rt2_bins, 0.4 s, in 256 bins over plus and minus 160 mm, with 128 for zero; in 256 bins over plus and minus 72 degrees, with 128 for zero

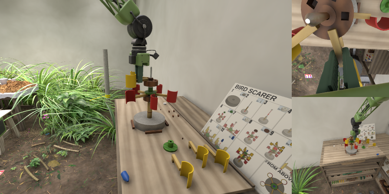R 809 70 250, 0 0 -100, 19 -98 0, 11. Base. Camera 616 -593 413, 31 90 -32, 95 -32 3

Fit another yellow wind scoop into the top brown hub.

0 128 128 128 128 128 129 192 128 128 128
